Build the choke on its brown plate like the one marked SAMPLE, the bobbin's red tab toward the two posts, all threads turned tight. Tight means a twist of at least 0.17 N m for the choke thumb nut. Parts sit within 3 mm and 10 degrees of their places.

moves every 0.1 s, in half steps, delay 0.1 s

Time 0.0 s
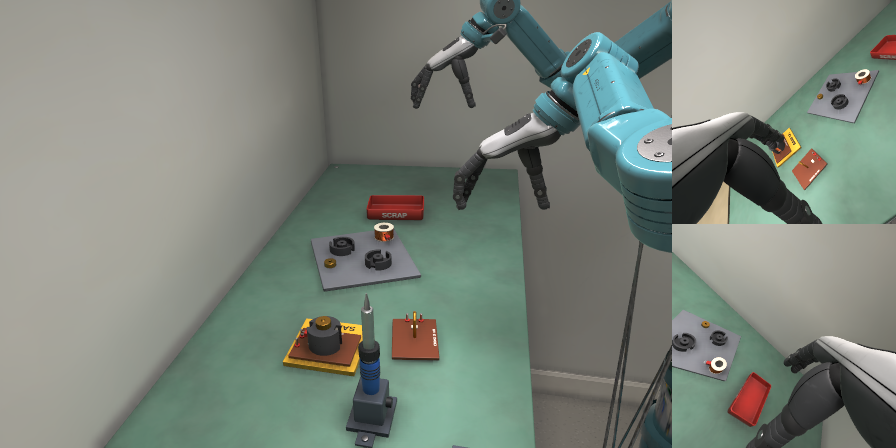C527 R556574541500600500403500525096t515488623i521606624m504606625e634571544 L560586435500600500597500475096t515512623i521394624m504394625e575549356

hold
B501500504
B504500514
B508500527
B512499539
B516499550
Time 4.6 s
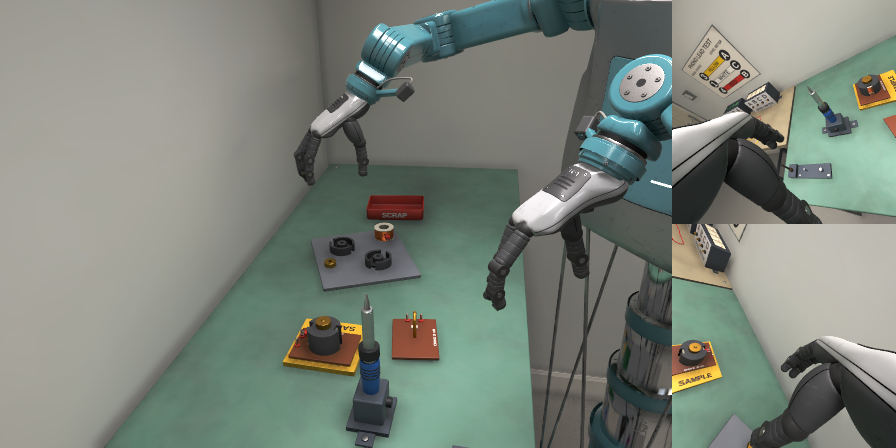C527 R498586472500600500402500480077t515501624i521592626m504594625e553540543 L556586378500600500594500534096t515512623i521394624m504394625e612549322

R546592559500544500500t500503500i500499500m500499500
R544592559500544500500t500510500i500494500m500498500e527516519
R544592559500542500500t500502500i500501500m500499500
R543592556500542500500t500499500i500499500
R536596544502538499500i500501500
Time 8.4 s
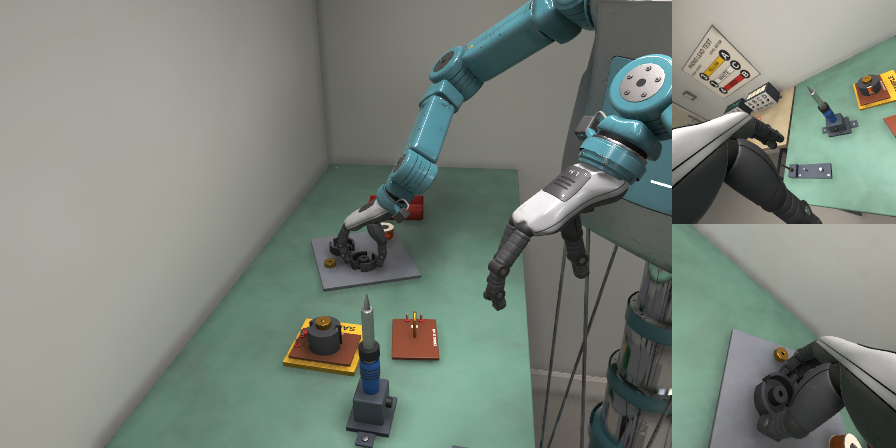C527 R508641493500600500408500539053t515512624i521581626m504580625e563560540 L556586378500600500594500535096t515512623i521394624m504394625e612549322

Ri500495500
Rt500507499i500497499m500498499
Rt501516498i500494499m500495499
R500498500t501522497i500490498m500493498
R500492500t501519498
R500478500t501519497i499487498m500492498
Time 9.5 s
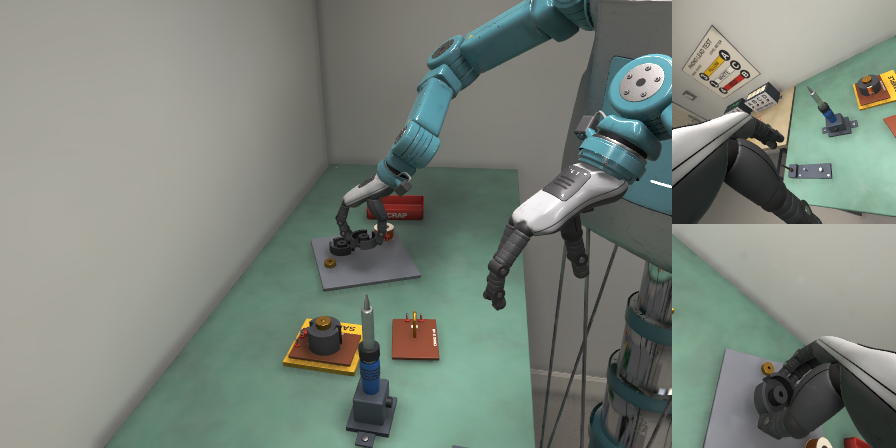C527 R509625489500600500407500536049t516514624i521578625m504578625e561554543 L556586378500600500594500535096t515512623i521394624m504394625e612548322

R536484385499474498500e473534440
R537498381499474498500e474540428
R537500381500474500500e476538421
R537500381500474500500e479536418
R538502382500474500500e482532414
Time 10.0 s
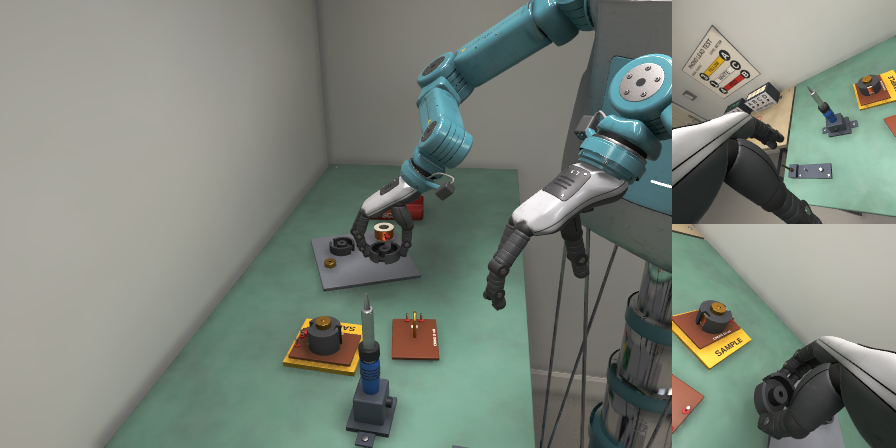C527 R518619459500600500401500514049t516514624i521578625m504578625e554562528 L556586378500600500594500535096t515512623i521394624m504394625e612548322

R535510388500476500500e488528414
R532518400500480500500e495526420
R522526434e503520445
R509530470498496501500
R503520492
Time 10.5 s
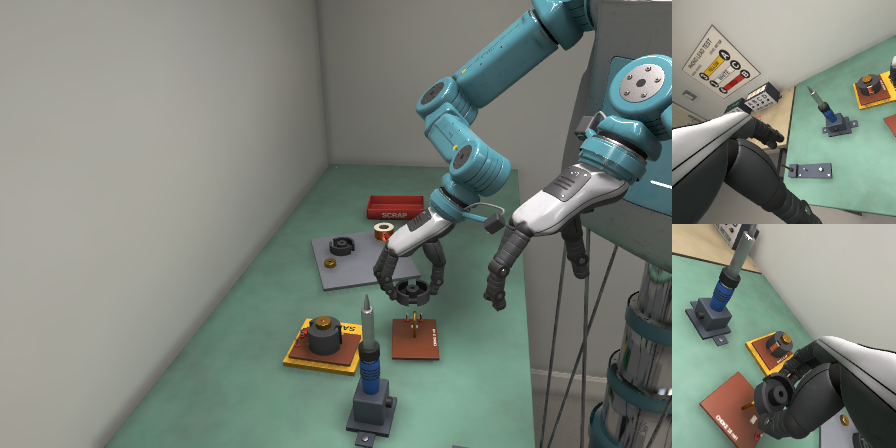C527 R526623432500600501400500495049t516514624i521578625m504578625e552569507 L556586378500600500594500535096t515512623i521394624m504394625e612549322

R502508499
hold
hold
R500504500
R500512500
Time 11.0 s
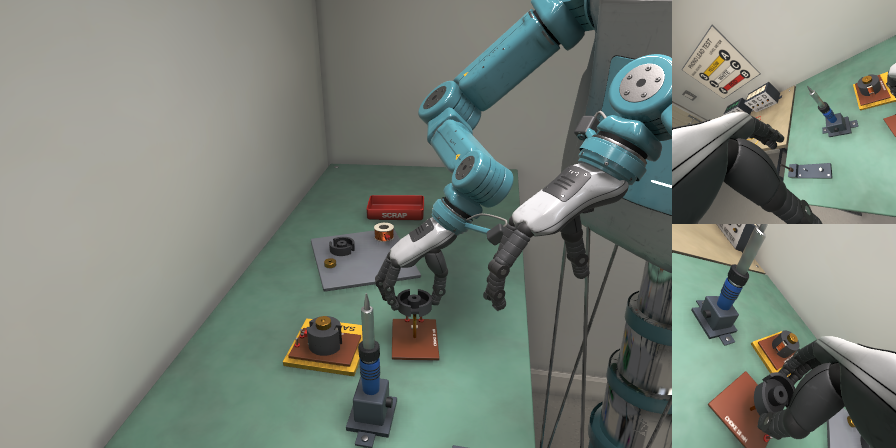C527 R527626431500600500400500495049t516514624i521578625m504578625e553570506 L556586378500600500594500535096t515512623i521394624m504394625e612548322

R500522500
R500532500
R502538499t500519497m501492498
R502540499
R500538500
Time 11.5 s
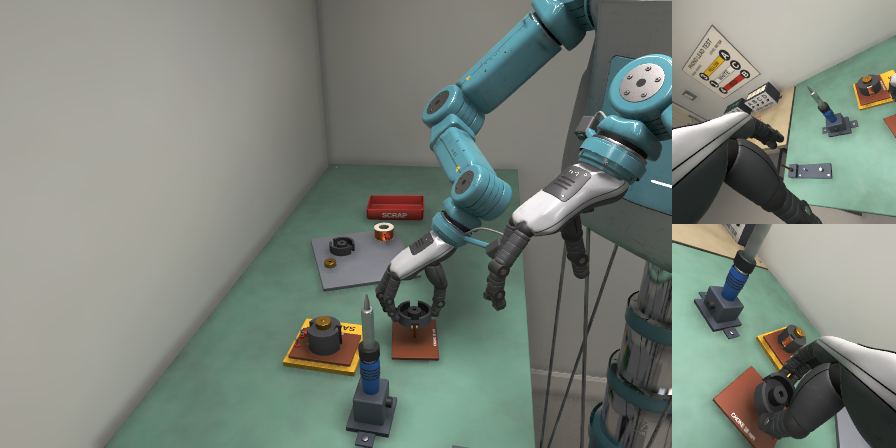C527 R527633431500600500400500495049t516514624i521578625m504578625e555572505 L556586378500600500594500535096t515512623i521394624m504394625e612548322

R500534500
R500526500
R500516500
hold
hold
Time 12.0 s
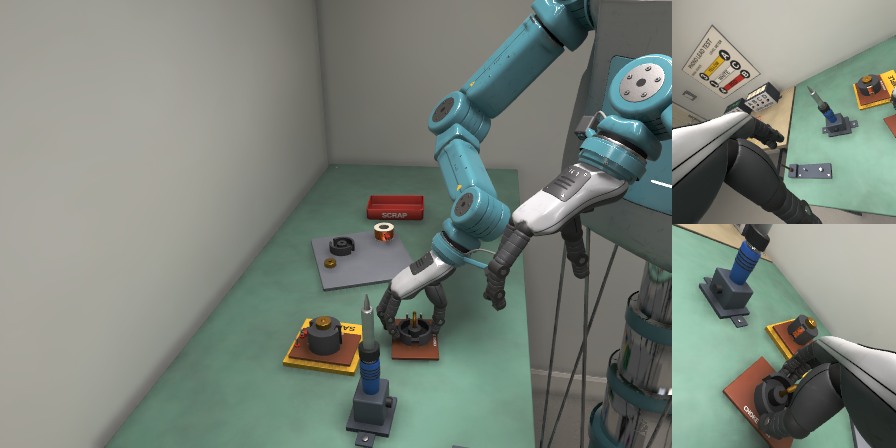C527 R527641431500600500400500495049t515514624i521578625m504578625e557575504 L556586378500600500594500535096t515512623i521394624m504394625e612548322

R501500502
hold
hold
hold
R500500500502498499500t500510499i500494499m500496499
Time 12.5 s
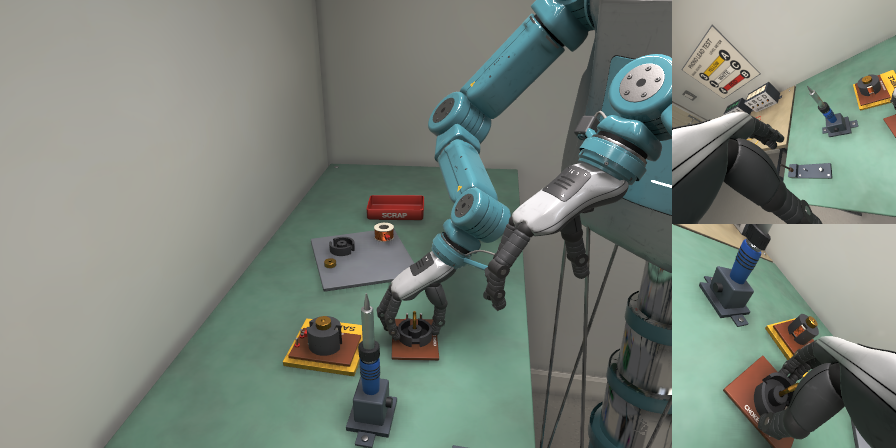C527 R527641431500600500400500495049t515514624i521578625m504578625e557575504 L556586378500600500594500535096t515512623i521394624m504394625e612548322

Rt500501500i500499500m500499500e491494499
R500494500500500500500t500499500i500501500m500501500
R500484500t500499500i500502500m500502500
R500456500t500499500i500502500m500502500
R500426504t500498500i500503500m500503500
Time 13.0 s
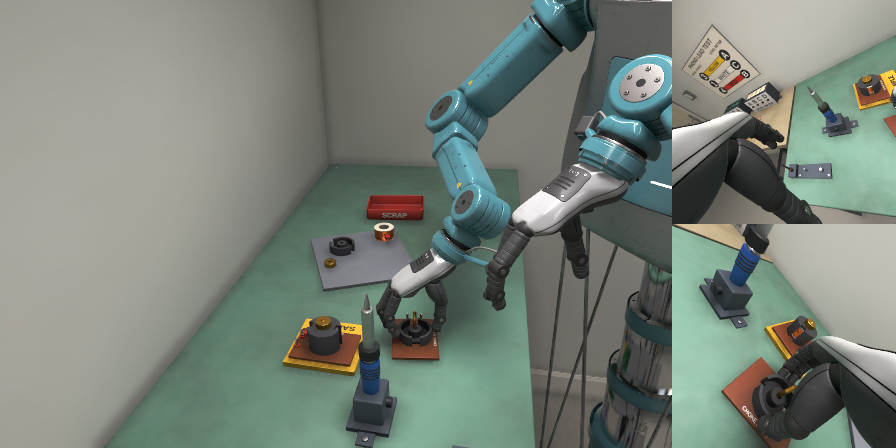C527 R527638431500600500400500494053t515512624i521580625m504580626e556574504 L556586378500600500594500535096t515512623i521394624m504394625e612549322

R497410523t500496500i500505500m500506500
R495414550500502500500m500505500e480462552
R495444580t500498500e492460579
R492476605499504498500e509462598
R493496618501504497500e523460607
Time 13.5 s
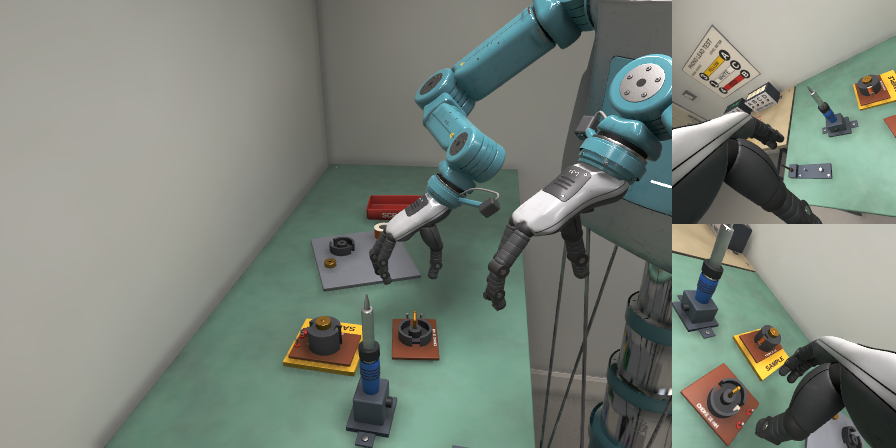C527 R526619444500600500400500495062t515508624i521585625m504585625e552566516 L556586378500600500594500534096t515512623i521394624m504394625e612548322

R491500619502504499500e531454604
R490500617500504500500e535446598
R490500617500506500500e539438594
R491500619e544432585
R491500619500504500500e547428576
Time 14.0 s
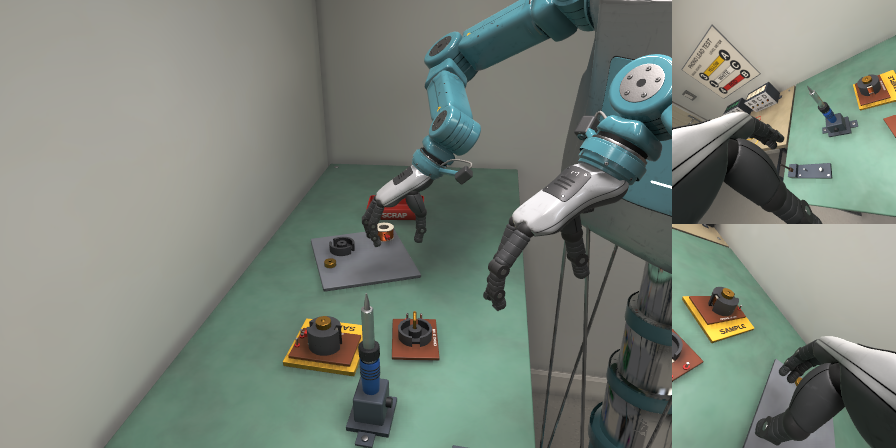C527 R523619476500600500400500500062t515508624i521585625m504585625e561553544 L556586378500600500594500534096t515512623i521394624m504394625e612549322

R492502616500504500500e545424566
R492500616500504500500
R490500617500504500500
R492504616500504500500
R492518605500504500500
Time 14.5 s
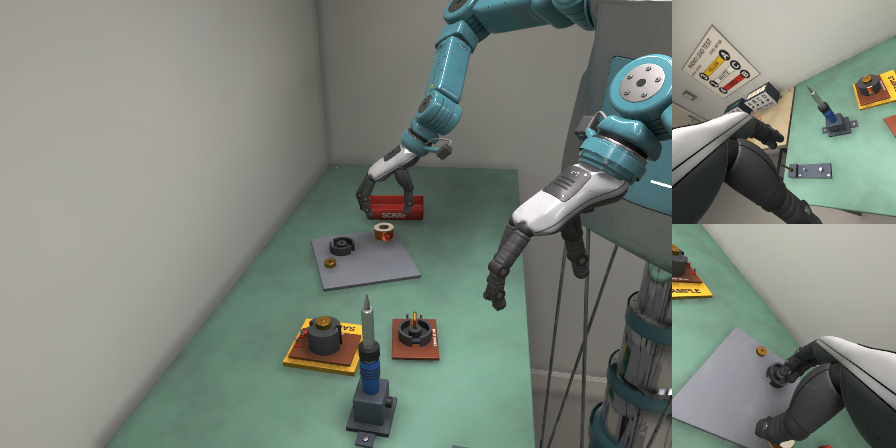C527 R521619507500600500400500503062t515508624i521585625m504585625e573533560 L556586378500600500594500534096t515512623i521394624m504394625e612549322

R493534587
R496538552
R498534520
R502522504
hold
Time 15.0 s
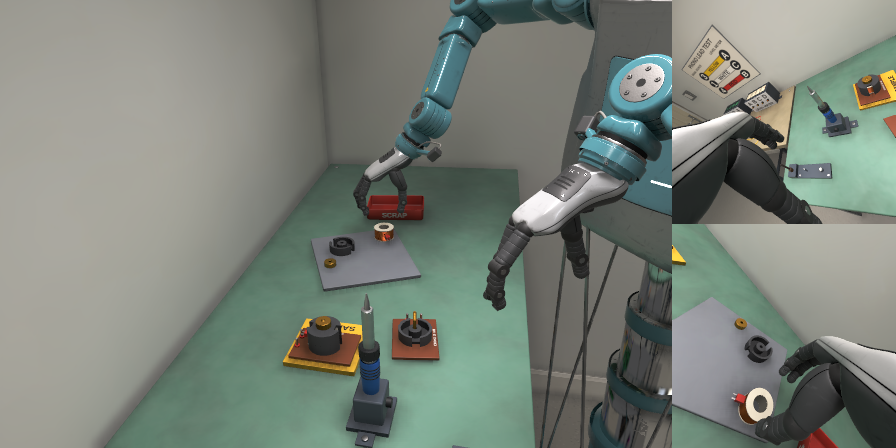C527 R520627523500600500400500504062t515508624i521585625m504585625e577527563 L556586378500600500594500535096t515512623i521394624m504394625e612549322

hold
hold
R497510499t500501500m500499500
R497522499
R499538498502500499500
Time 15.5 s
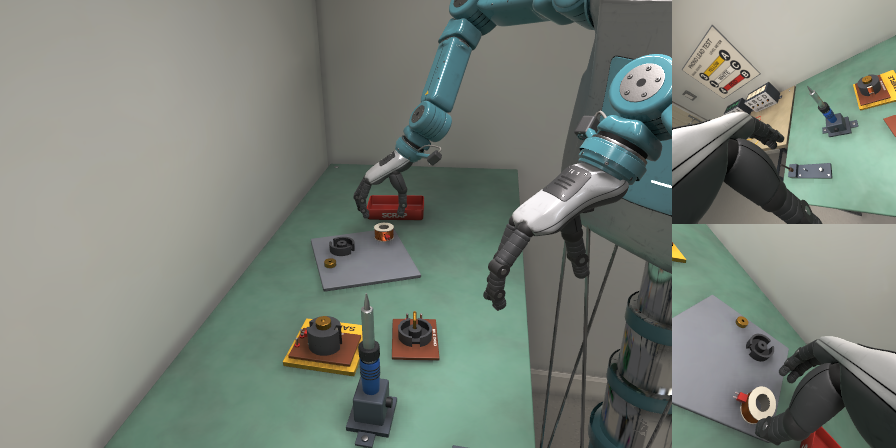C527 R520629523500600500400500504061t515509624i521585625m504585625e577529563 L556586378500600500594500535096t515512623i521394624m504394625e612548322

R500546500
R500538500
R500524500
hold
hold
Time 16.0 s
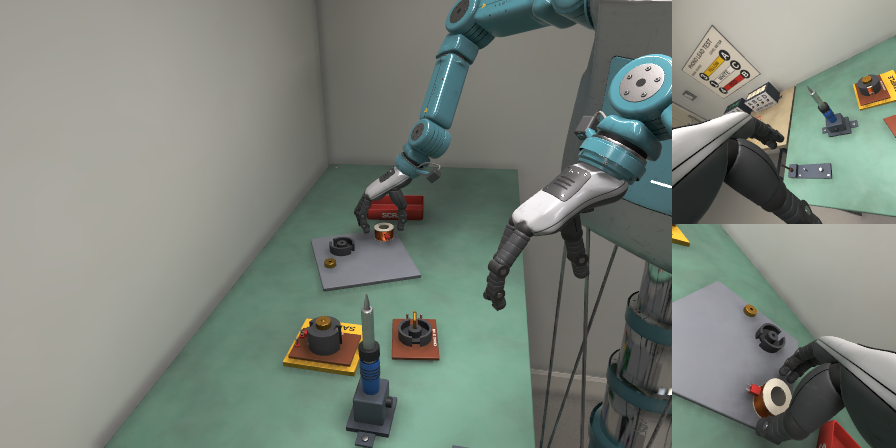C527 R520638523500600500400500504061t515509624i521585625m504585626e575536561 L556586378500600500594500534096t515512623i521394624m504394625e612549322

R500500500
hold
Rt500503500i500497500m500497500
Rt500505500i500495500m500495500
Ri500495500m500495500
Rt500504500i500495500m500495500
Rt500504500i500495500m500495500
Rt500504500i500495500m500495500
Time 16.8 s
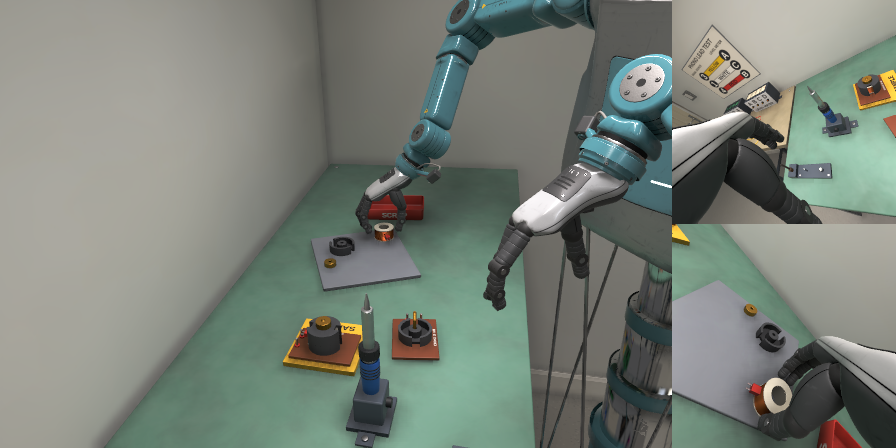C527 R520638523500600500400500504051t515514624i521580625m504579626e575536560 L556586378500600500594500535096t515512623i521394624m504394625e612549322

Rt500504500i500495500m500495500
Rt500504500i500495500m500494500
Rt500499500i500495500m500494500
Rt500501500i500499500m500499500
Rt500509499i500497499m500499499
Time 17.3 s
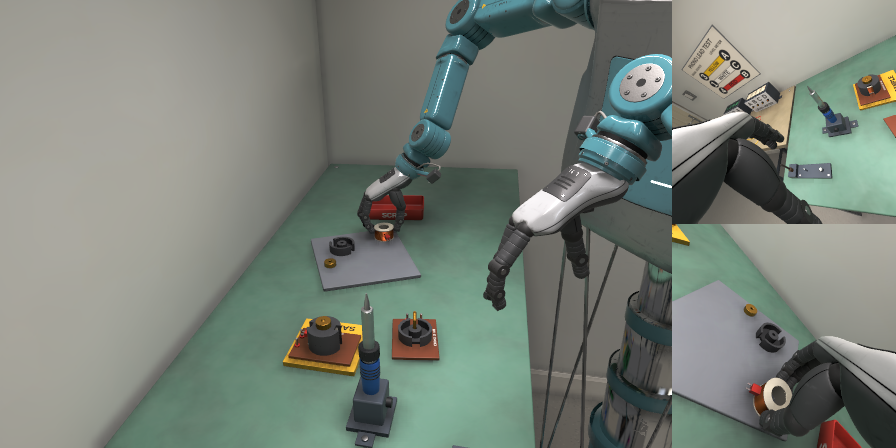C527 R520638523500600500400500504040t515517625i521573625m504572626e575536560 L556586378500600500594500535096t515512623i521394624m504394625e612549322

Rt501517497i500493498m500497498
R500498500t501520496i500490498m500495498
R500492500i499489498m500494498
R500478500t501518496i499488498m500492498
R499442498
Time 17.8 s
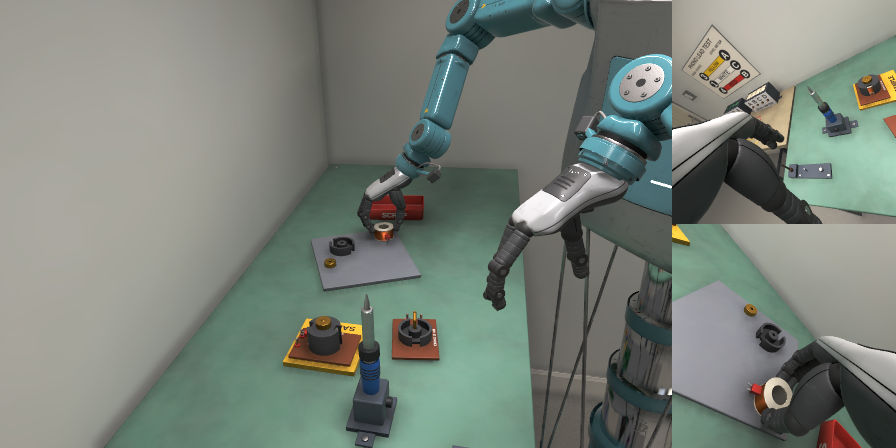C527 R520637523500600500400500504038t515520624i521572625m504573625e575536561 L556586378500600500594500535096t515512623i521394624m504394625e612549322

R501410487500494500500m501492498
R503406460500470500500
R506426432500446500500
R506458415500426500500
R507484413500416500500
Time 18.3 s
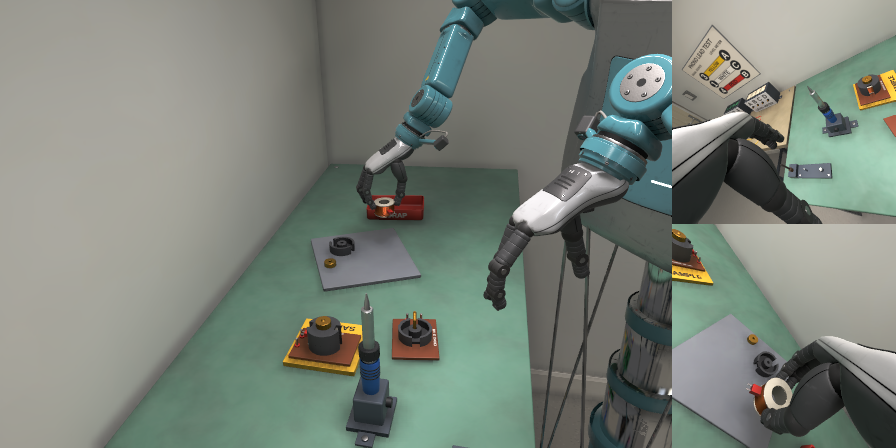C527 R521618515500600501401500484037t515519624i521572625m504572625e578524564 L556586378500600500594500535096t515512623i521394624m504394625e612548322

R505496420499420498500
R505498429498430501500
R505500433498434501500
R505500435500436500500
R505500433500436500500e460530471
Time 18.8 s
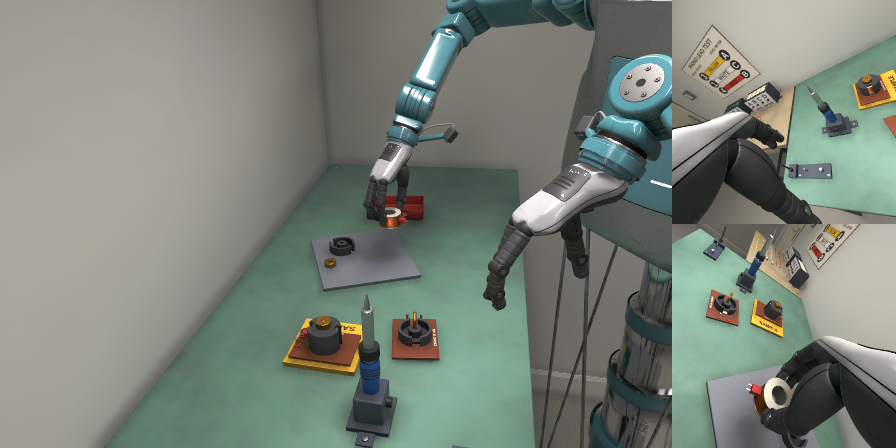C527 R522616494500600500434500425037t515519624i521572625m504572625e574530561 L556586378500600500594500535096t515512623i521394624m504394625e612549322

R507500428500430500500
R507498419500418500500
R510500409499410498500
R508498406499410498500
R508498406498410501500
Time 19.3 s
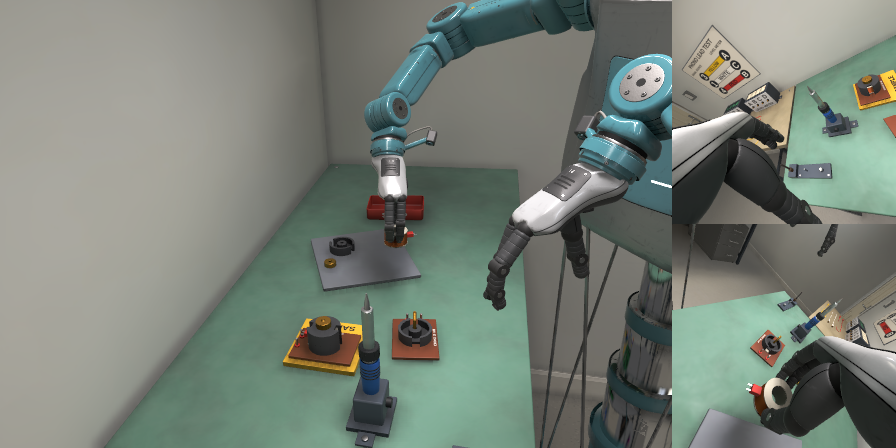C527 R524617473500600501498501400037t515519624i521572625m504572625e561541550 L556586378500600500594500535096t515512623i521394624m504394625e612549322

R509498407498410501500
R507498408500410500500
R507500408501410502500e442520362
R508504406501416502500e454510353
R509512403500428500500e472510349
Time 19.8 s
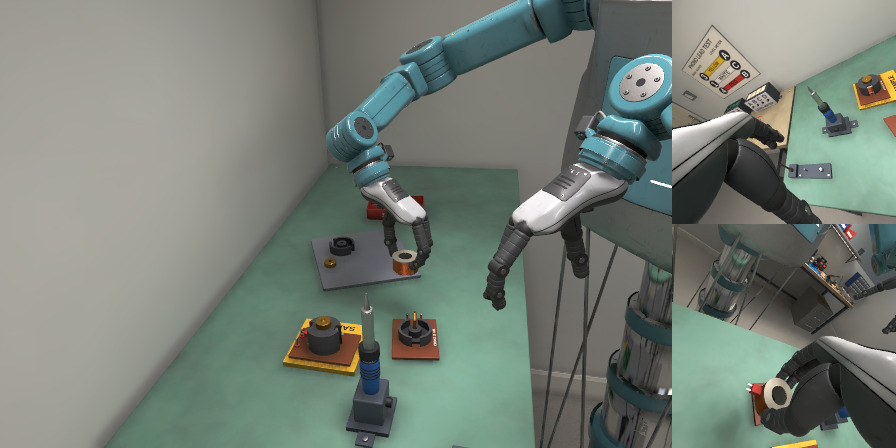C527 R526617448500600500573500432037t515519624i521572625m504572625e544551519 L556586378500600500594500535096t515512623i521394624m504394625e612549322

R509522418500448500500e489508370
R505530450501474502500
R500526480501492502500
R500516496
hold
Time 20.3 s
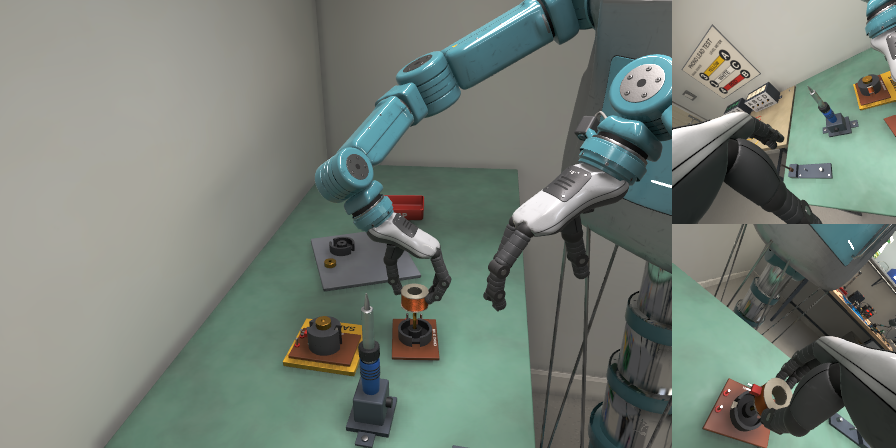C527 R527622431500600500594500465037t515519624i521572625m504572625e540554491 L556586378500600500594500535096t515512623i521394624m504394625e612548322

hold
hold
R501504502
R500510504
R501520502
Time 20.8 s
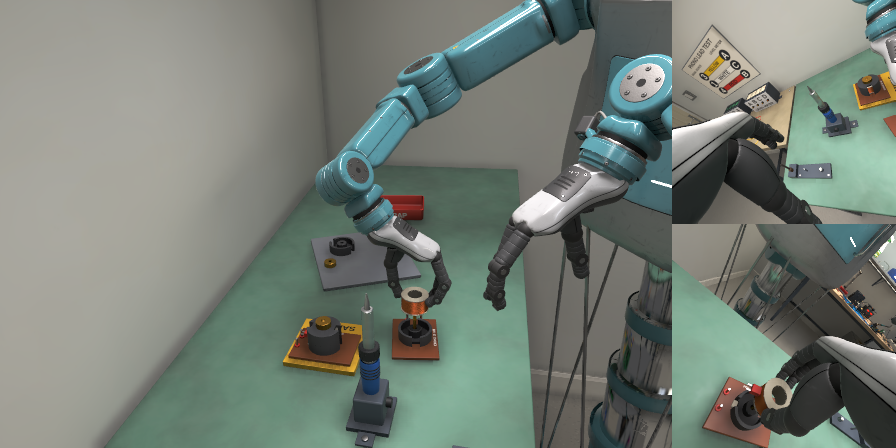C527 R527623431500600500594500465037t515519624i521572625m504572625e541554491 L556586378500600500594500535096t515512623i521394624m504394625e612548322

R500528500
R500534500
R500536500
R500536500
R500532500
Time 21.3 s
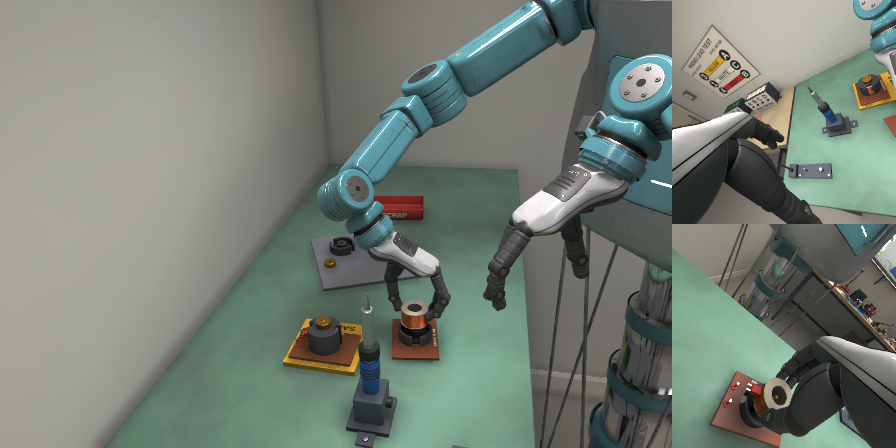C527 R527631432500600500594500465037t515519624i521572625m504572625e543557488 L556586378500600500594500535096t515512623i521394624m504394625e612548322

R500524500
R502516499
R500506500
hold
hold
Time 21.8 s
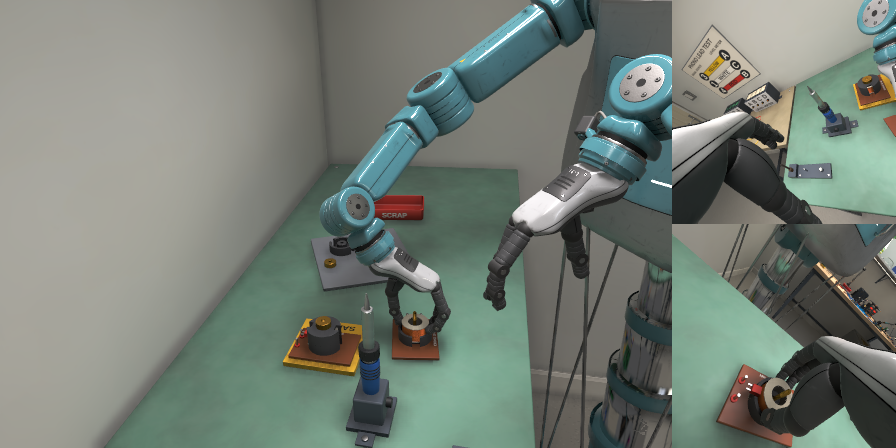C527 R527637432500600500594500465037t515519624i521572625m504572625e545560484 L556586378500600500594500535096t515512623i521394624m504394625e612548322

hold
R500500500t501509499i500494499m500496499
Rt500501500i500499500m500499500
R500494500t500499500i500501500m500501500
R500482500t500499500i500502500m500502500
R498448505500504500500t500499500i500503500m500503500
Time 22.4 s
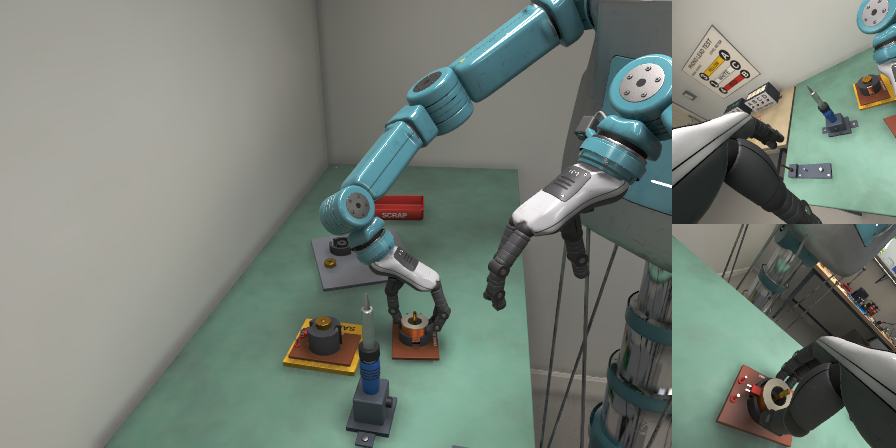C527 R527636432500600500594500465041t515517624i521573626m504573626e544559485 L556586378500600500594500535096t515512623i521394624m504394625e612548322

R494418516500510500500t500498500i500503500m500503500e475466565
R483422546500534500500t500492500i500509500m500509500e480466602
R471448575499560498500t500487500i500513500m500513500e498476631
R464474591497578499500t500489500i500512500m500512500e517484640
R463492593499586498500t500494500
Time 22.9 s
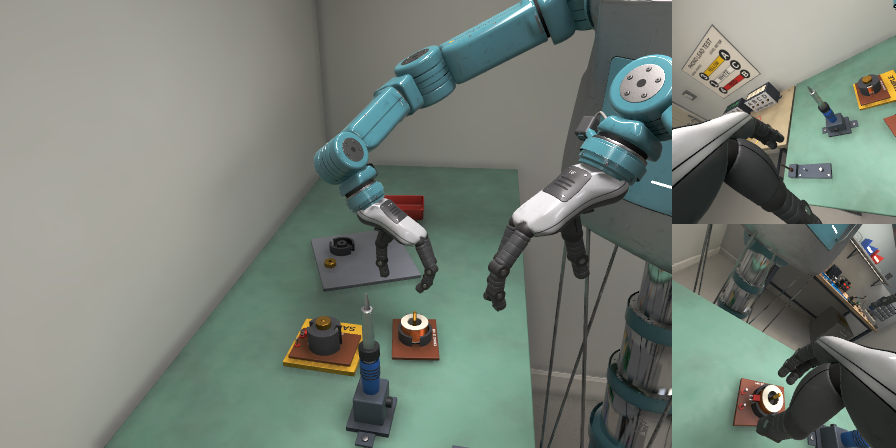C527 R522620443500600500578500437062t515508625i521585626m504585626e541553506 L556586378500600500594500534096t515512623i521394624m504394625e612549322

R463500593499590498500
R462500592500592500500
R462500592500592500500
R463500593500590500500
R463500593500590500500e546458574
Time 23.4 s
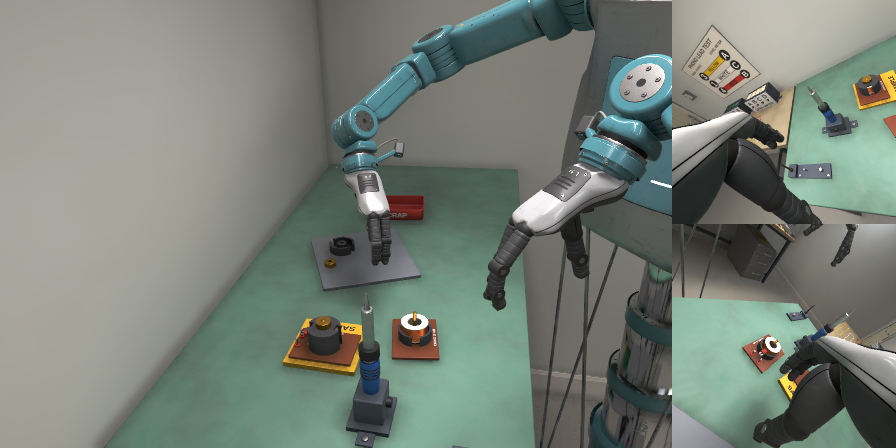C527 R513619468500600500505500400070t515504625i521589626m504589626e553548538 L556586378500600500594500534096t515512623i521394624m504394625e612549322

R462502592500590500500e543456560
R463500587498588501500
R466500586498584501500
R468502585500584500500e536494530
R466502586500586500500e536508524
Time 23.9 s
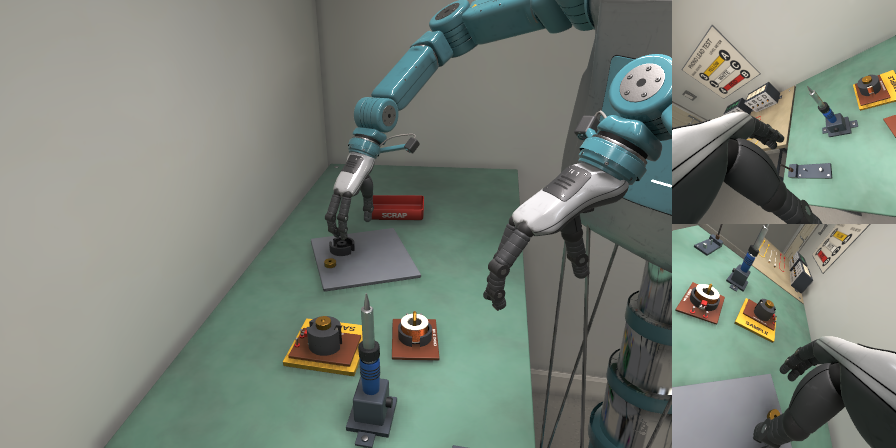C527 R503619492500600500431500427070t515504625i521589626m504589626e564538553 L556586378500600500594500534096t515512623i521394624m504394625e612548322

R465520582500580500500e524518512
R466542575500568500500
R478554550500546500500
R490550524500522500500
R498532505
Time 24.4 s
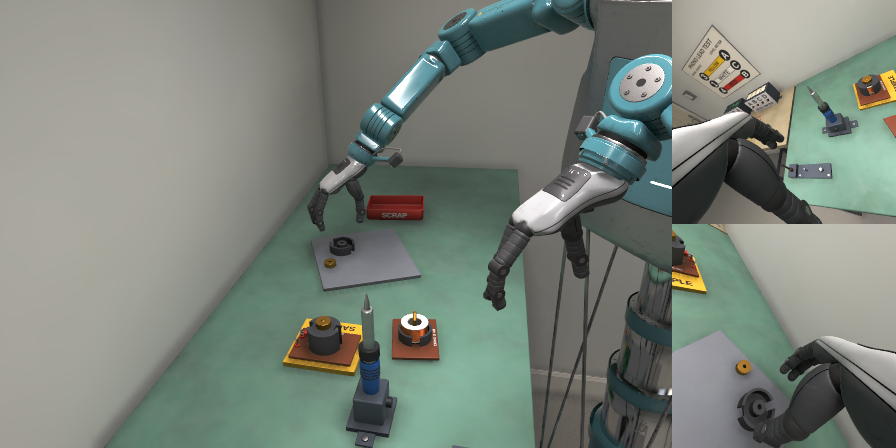C527 R496628510500600499403500477070t515504625i521589626m504589626e569543556 L556586378500600500594500535096t515512623i521394624m504394625e612549322

hold
hold
R500502500
hold
R501508502
